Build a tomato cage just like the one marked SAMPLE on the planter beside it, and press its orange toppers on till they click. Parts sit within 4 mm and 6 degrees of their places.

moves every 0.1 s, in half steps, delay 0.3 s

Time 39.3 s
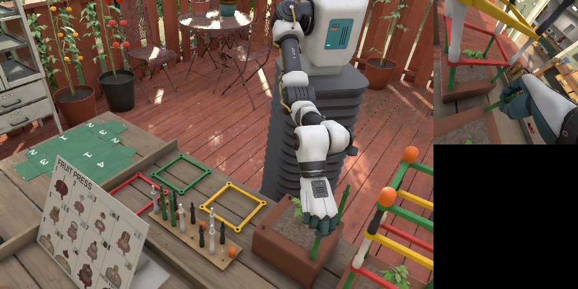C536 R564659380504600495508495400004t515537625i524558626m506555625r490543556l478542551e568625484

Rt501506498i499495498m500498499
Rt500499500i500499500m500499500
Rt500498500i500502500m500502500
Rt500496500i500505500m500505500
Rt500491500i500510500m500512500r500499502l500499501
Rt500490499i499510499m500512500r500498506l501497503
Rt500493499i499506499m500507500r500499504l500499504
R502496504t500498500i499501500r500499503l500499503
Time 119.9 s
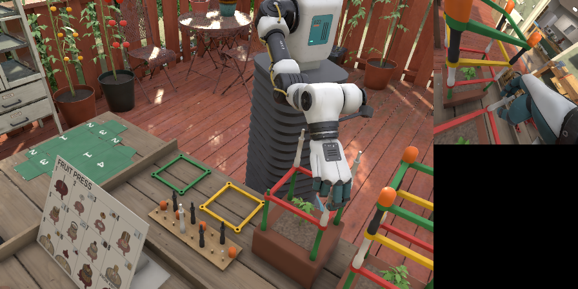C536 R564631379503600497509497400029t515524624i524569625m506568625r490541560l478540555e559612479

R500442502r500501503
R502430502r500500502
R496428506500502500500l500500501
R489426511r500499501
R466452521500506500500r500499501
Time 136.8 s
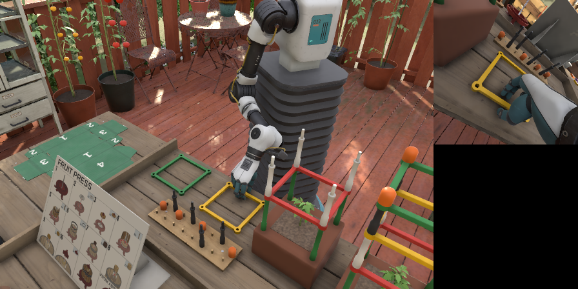C536 R528712466500600500435500424024t515527624i523566625m506566625r490540566l479539560e529658564

Rt499504500i500495500m500496500
Rt500504500i500495500m500496500
Rt500505500i500495500m500496500
Rt500505500i500494500m500495500
Rt500503500i500499500m500495500
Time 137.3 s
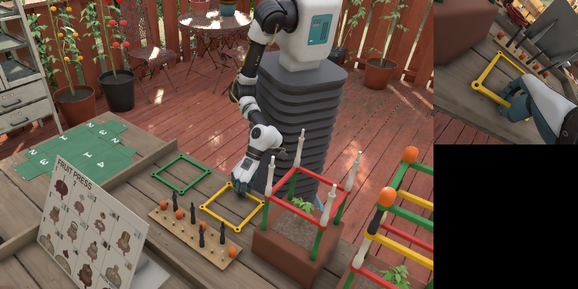C536 R528712466500600500435500424012t515532625i524558626m506560625r490540566l479539560e530658564

Rt500500499m500495500
R502498500t500508498i499495498m500499499l500500499
R502488500t501514496i499492497m500497497r500500497l500500497
R502474500498500502500t502520494i498491497m500495496
R502462500494500504500t502518494i498491497m500493497r500500497l501500497
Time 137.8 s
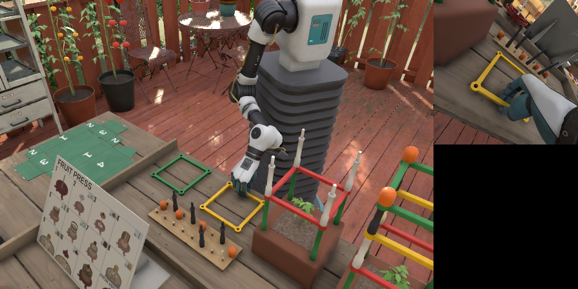C536 R528712466500600500435500424008t515533625i524556626m506557625r490540566l479539559e530658564

R502458502491500509500r500500497l501501498
R504458504489500511500t502515494i498490496m499492496l501501498
R504460502489500511500t502515495i498489496r500500497l500500498
R504462502489500509500m499491495l500500498
R504468502491500509500r500501497l500500498
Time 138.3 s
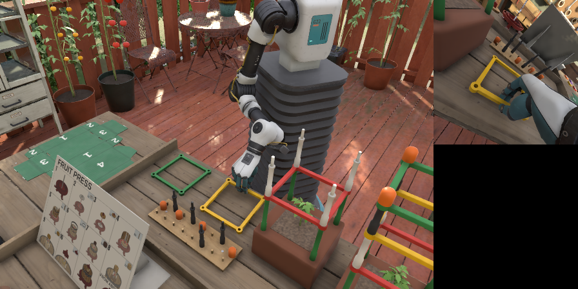C536 R528705466495600495435493424007t515536624i524557626m507558626r490540561l479540555e530658566

R502478502493500507500
R502488500m500492496r500501498l500501498
hold
Rr500501498
hold
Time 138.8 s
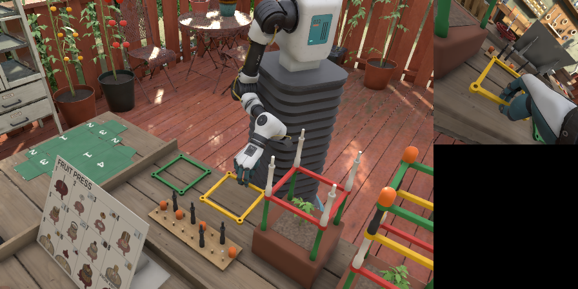C536 R528699466489599488436484425007t515535624i524556626m506558625r490541558l478541552e532658569

hold
R501476492
R499452484498498500500
R493422468496498500500
R489406459494498500500
R486392451494498502500
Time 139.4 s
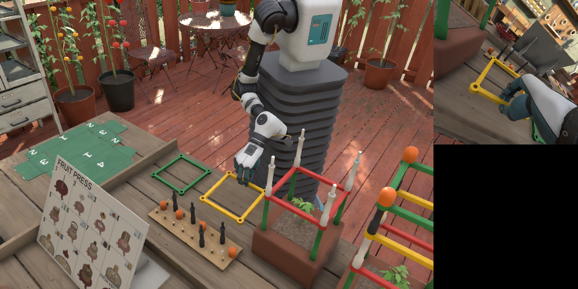C536 R527694464490599488436484425007t515535624i524556626m507558625r490542556l478541551e531658567

R486388449494496502500
R486384447494496502500
R486384447494496502500
R486386449494498500500
R488384449494498500500
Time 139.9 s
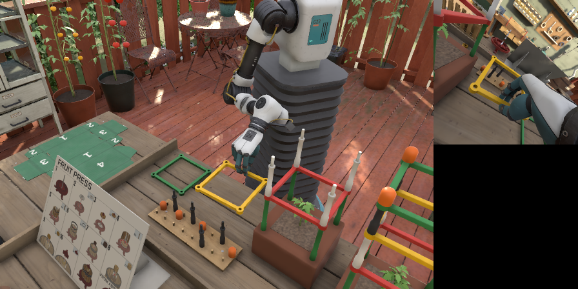C536 R524671453489598483438480424007t515535624i524556626m507558625r490542556l478541551e521656552

R488382449494498502500
R488386449494498502500t503515495m499491496r499501499l500501499
R486386449494498502500
R486384449494496500500
R486384449494496500500
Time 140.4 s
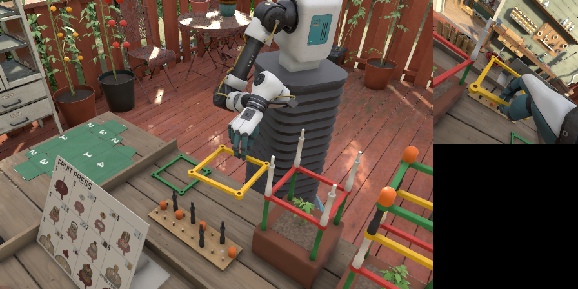C536 R520642440489597478440476424007t515535624i524556626m507558625r490542556l478542551e512648530

R488386451492496503500
R494390452494490502500
R504398456494480502500
R516428469498470502500
R525458484500462504500
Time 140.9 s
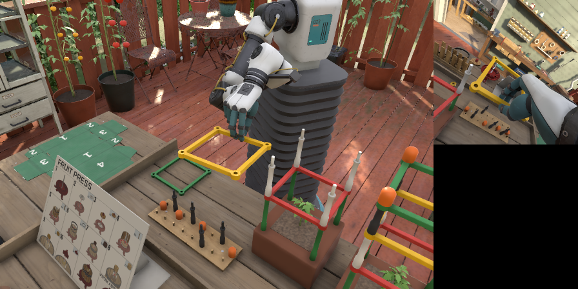C536 R517615427490596474445472422007t516535624i524556626m507557625r490543555l478542551e511636510

R530478494502458504500
R532482495502458502500
R532484495502458502500
R534484493502458502500
R534482493500458502500
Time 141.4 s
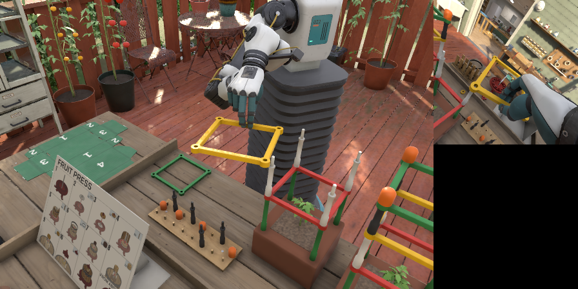C536 R521607423495596473469472409007t516535624i524556626m507557625r490543555l478542551e503626506

R534482493502458502500
R534482493502458504500
R533482491502458504500
R535484491502458502500
R533484491502458502500
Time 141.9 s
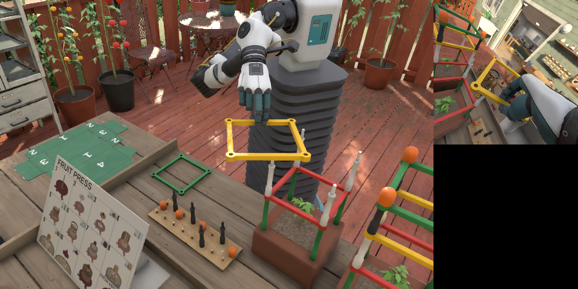C536 R529604421502597475506475403007t516535624i524556626m507557625r490543555l478542551e494617508

R533482491502458502500
R533482491502458502500
R534486493502458502500
R534492495502458502500
R536502497504458502500
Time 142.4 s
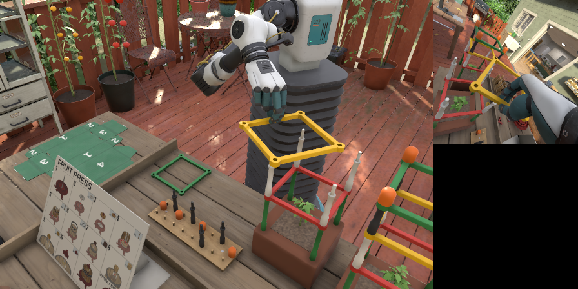C536 R537601419509598480540478411007t516535624i524556626m507557625r490543555l478542551e496615503

R536512499504458500500
R536526501504462500500t503514496i497489496
R532536503504466500500
R520540504502480500500
R510538503502490500500
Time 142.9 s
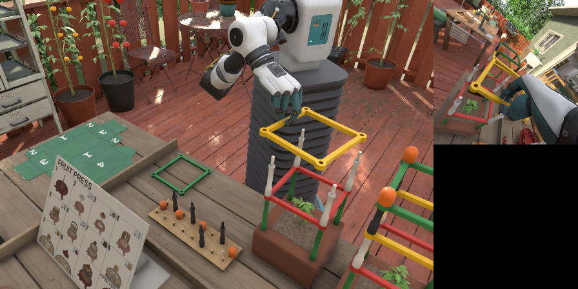C536 R545605419514598487567481429007t516535624i524556626m506557625r490543555l478542551e503615497

R502524504
R502508502
R502500502
hold
hold
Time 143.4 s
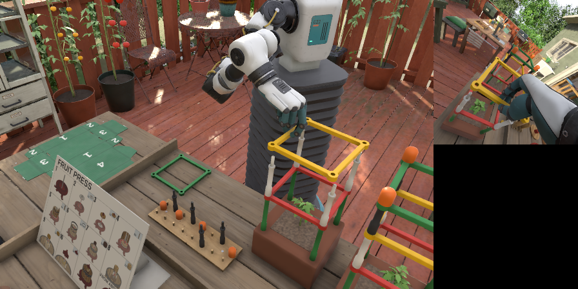C536 R547612419514598489572482433007t516534624i523556626m506556625r490543555l478542551e504618498

hold
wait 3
R502494506
hold
hold
Rt501515496
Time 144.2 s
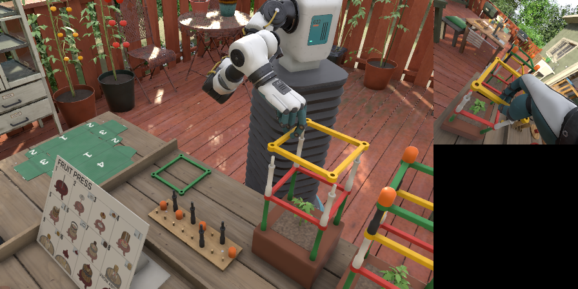C536 R547612419514598489572482433007t516534624i523556626m506556625r490543555l478542551e504619498

hold
hold
R502500502500496500500
R502504502500494500500
R502508502500492500500
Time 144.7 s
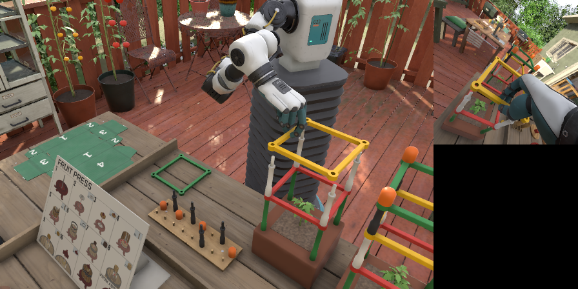C536 R547612419514598489572482433007t516534625i523556626m506556625r490543555l478542551e504618499

R502508502498492502500
R502506502500492502500
R502504502500494502500
R502502502500496500500
hold
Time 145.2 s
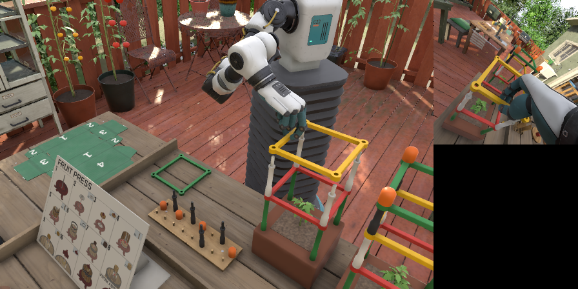C536 R547614419514598490576483437007t516534625i523556626m506556625r490543555l478542551e505619498

hold
hold
hold
R502498502502500504500
R504500500504502506500
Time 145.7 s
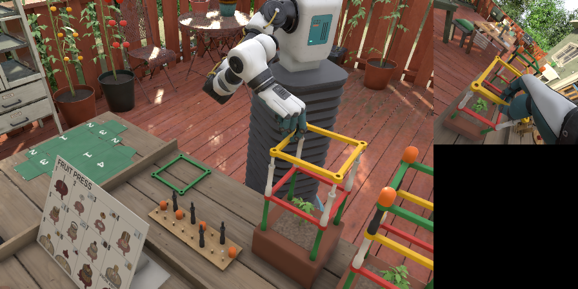C536 R547615419514599491577483439007t516534625i523556626m506556625r490543555l478542551e505619498

R504502500504502504500
R502506502
R500510504
R500512504
R502508504
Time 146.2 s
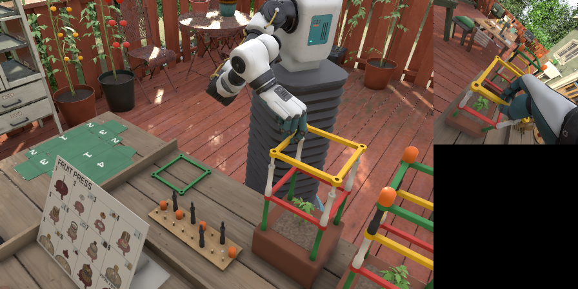C536 R547616419512599493577486438007t516534625i523556626m506556625r490543555l478542551e508620497

R502502502
R504498502
hold
hold
hold
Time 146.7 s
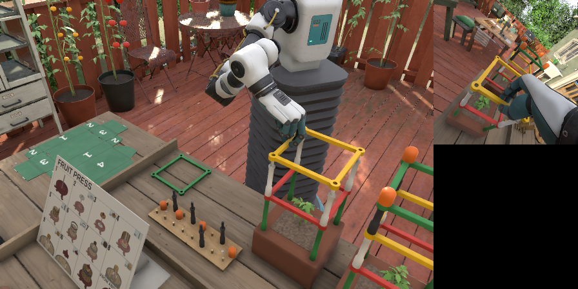C536 R547619419512599493577486438007t516534625i523556626m506556625r490543555l478542551e507621498

R502504504
R502512504
R502518504
R502516502
R502514502
R502512502t501515495i499489496
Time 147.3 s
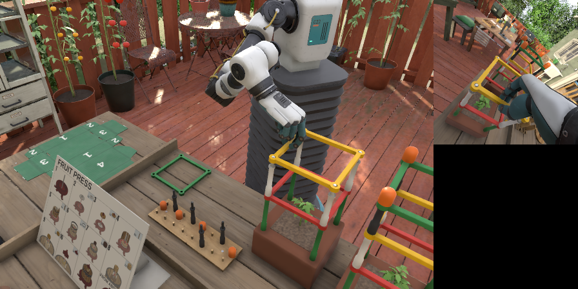C536 R547622419512599493577487438007t516534625i523556626m506556625r490543555l478542551e507622499

R502508504
hold
hold
hold
hold
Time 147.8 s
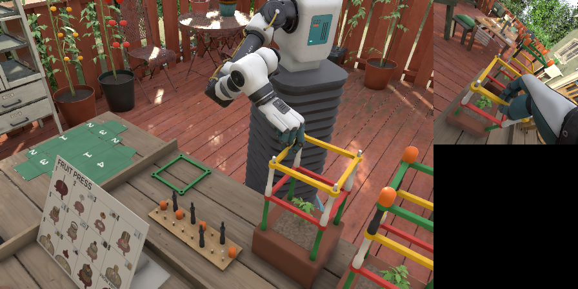C536 R547624419512599493577486438007t516534625i525556626m506556625r490543555l478542551e506623500

hold
R502498502t500511496i498493497m499494497
Rt500504499i499497499m500498499
Rt500499500i500501500m500501500
Rt500497500i500503500m500503500
Rt500495500i500505500m500505500
Rt500488500i501515499m500512500r500499504l501498504
Rt500492500i499511499m500510500l500499503
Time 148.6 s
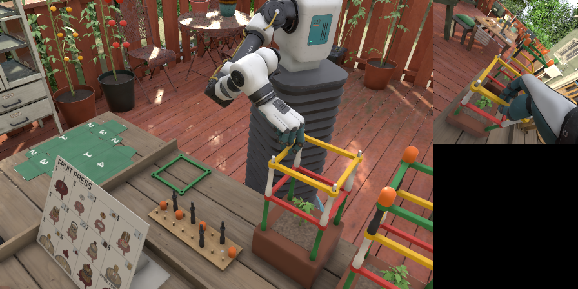C536 R547624419512599493577486438011t515532625i525558626m506558625r490543555l478542551e506623500

Rt500496500r500498507l501498506
Ri499501500r500499503l500499503
Rr500500502l500500503
R500492504t500501499i500499500r500500502l500500502
R500474504
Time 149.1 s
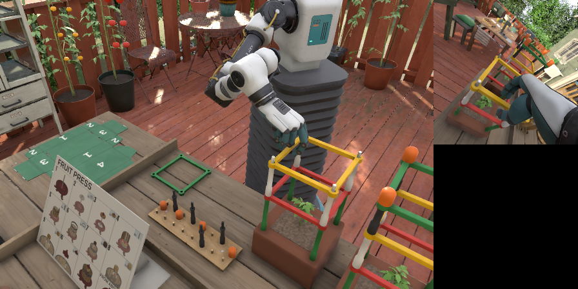C536 R547625419512599493577486438031t515523625i524570625m506569625r490541561l478540556e506623500

R498454502500502500500r500500502
R482438497502504502500r500500502l501500501
R459440493502508504500
R427466488504514506500
R400500482507520507500r500500501l500499501
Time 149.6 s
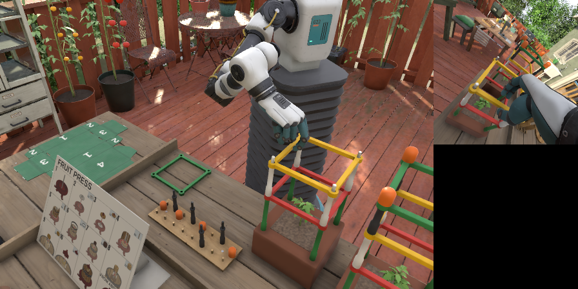C536 R546618419512599493576487437030t515524624i524569625m506569625r490541564l478540558e507620498

R390534481507522507500
R396556482507522507500
R411576485505518508500
R423588486505516508500
R431596487503514508500
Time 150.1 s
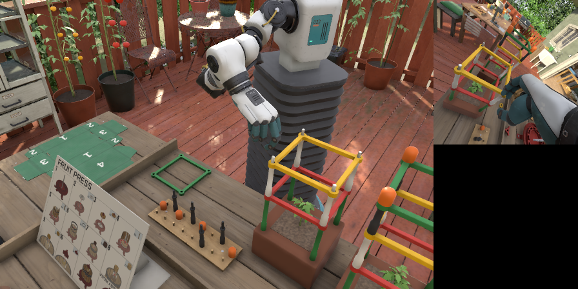C536 R522622414505600497566495425030t515524624i524569625m506569625r490541566l478539560e498613501

R439596489502512506500
R453598492502510504500
R469596494
R484592499500504502500
R494588500
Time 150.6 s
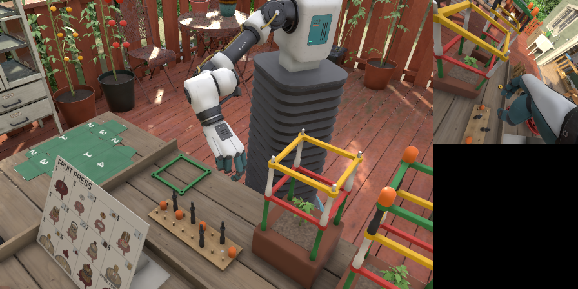C536 R507643411501600500558499419030t515524624i524569625m506569625r490541566l478539560e495617506

R500586504
R502584502
R502582504
R502582502
R502584502
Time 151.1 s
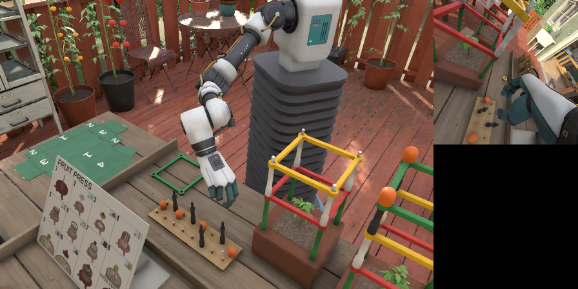C536 R505667410501600500557500418030t515524624i524569625m506569625r490541566l478539560e499624508

R502584502
R502582502
R502580504
R502568504
R502550504
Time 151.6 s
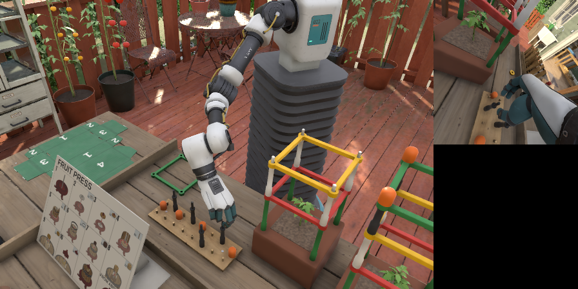C536 R505686410501600500557500418030t515524624i524569625m506569625r490541566l478539560e507630506

R502528502
hold
R502498504500500502500
hold
R500496504
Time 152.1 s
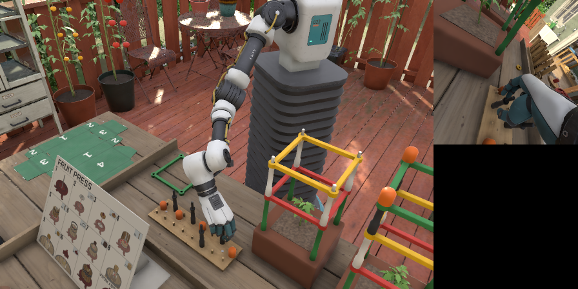C536 R505698410501600500557500418030t515524624i524569625m506569625r490541566l478539560e513631503

hold
hold
hold
R504494504498500500500t500503500i500496500m500495500
R504492504
Rt500503500i500496500m500495500
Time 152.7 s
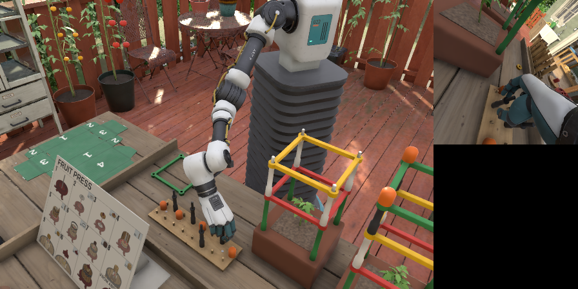C536 R505698410500600500557500418030t515524624i524569625m506569625r490541566l478539560e513631503

Rt499503500i500496500m500495500
Ri500496500m500495500
Rt500503500i500496500m500495500
Rt500503501i500496500m500495500
Rt500503500i500496500m500495500
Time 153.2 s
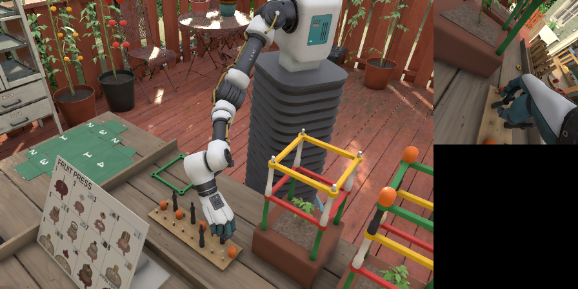C536 R505698410500600500557500418018t515529624i524563625m506561625r490541566l478539560e512632504

Rt500504500i500495500m500495500
R502492504t500505500i500495500m500495500
R500472502i500495500m500495500
R500448502t500501500i500499500m500498499
R500420502t501506498i499498499m500497498r500500499l501501499
